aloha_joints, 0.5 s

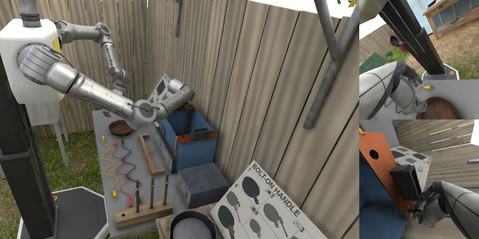R joints 54 19 -41 59 -122 36 111, 802 36 261, 70 -4 -71, 9 100 3, 0, tips 17 39 133, 24 60 136, 7 48 68, -11 47 60. L joints 62 62 -97 128 100 -51 -82, 346 200 154, 0 0 -100, 82 57 0, 45, tips 14 -20 134, 25 -81 135, 6 -82 135, -11 -82 131. Torso joints 858. Base. Camera 216 -1111 918, 36 77 -52, 93 -37 9
[1.080, 1.085, -1.695, 2.230, 1.739, -0.897, -1.424, 0.44, 0.014, -0.020, 0.134, 0.025, -0.081, 0.135, 0.006, -0.082, 0.135, -0.011, -0.082, 0.131, 0.935, 0.334, -0.710, 1.037, -2.137, 0.628, 1.936, 0.00, 0.017, 0.039, 0.133, 0.024, 0.060, 0.136, 0.007, 0.048, 0.068, -0.011, 0.047, 0.060, 0.858, 0.000, 0.000, 0.000]

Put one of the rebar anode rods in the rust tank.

[1.080, 1.085, -1.695, 2.230, 1.738, -0.897, -1.424, 0.44, 0.014, -0.020, 0.134, 0.025, -0.081, 0.135, 0.006, -0.082, 0.135, -0.011, -0.082, 0.131, 0.941, 0.360, -0.704, 1.114, -2.179, 0.680, 2.010, 0.04, 0.016, 0.034, 0.133, 0.017, 0.065, 0.135, 0.007, 0.048, 0.068, -0.011, 0.046, 0.061, 0.858, 0.000, 0.000, 0.000]
